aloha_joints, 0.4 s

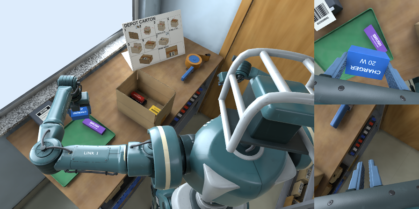R joints 66 50 -67 116 -123 90 61, 487 -208 220, 39 -2 -92, -2 -100 2, 12. L joints 61 84 -67 92 -93 85 12, 396 514 188, 0 0 -100, 6 -100 0, 75. Torso joints 448. Base. Camera -160 312 1038, 55 -16 -82, -15 -98 9
[1.062, 1.466, -1.161, 1.613, -1.626, 1.478, 0.202, 0.68, 1.148, 0.873, -1.169, 2.026, -2.150, 1.571, 1.060, 0.11, 0.448, 0.000, 0.000, 0.000]

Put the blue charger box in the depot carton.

[1.238, 1.261, -1.179, 1.693, -1.659, 1.656, 0.100, 0.61, 1.148, 0.873, -1.168, 2.026, -2.150, 1.570, 1.059, 0.11, 0.448, 0.000, 0.000, 0.000]
